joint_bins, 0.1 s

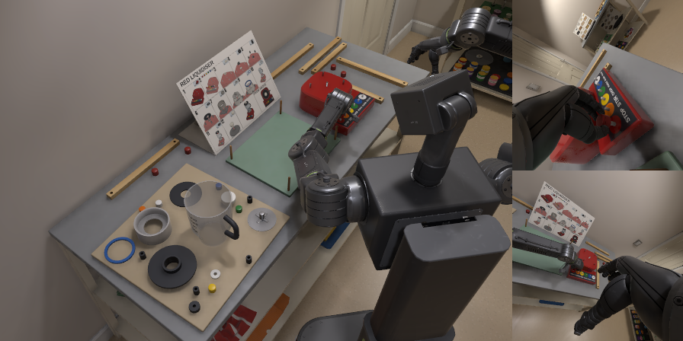R joints 145 52 -109 114 106 -72 41, 449 -156 1286, 0 0 -100, 94 35 0, 81, tips 13 -10 103, 18 89 104, 3 90 105, -11 90 102, -24 88 86. L joints 61 -1 -56 47 34 -46 -4, 705 -36 920, 27 10 -96, -73 67 -14, 15, tips 12 -25 104, 20 -53 105, 5 -53 105, -8 -36 47, -18 -35 43. Torso joints 763. Base. Camera -546 452 2051, 67 -8 -74, -14 -99 -1

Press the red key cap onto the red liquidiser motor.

128 128 128 128 128 128 128 255 128 128 128 128 128 128 128 128 128 128 128 128 128 128 128 128 127 128 124 128 131 127 1 128 128 128 128 128 128 128 128 128 128 128 128 128 128 128 128 128 128 128
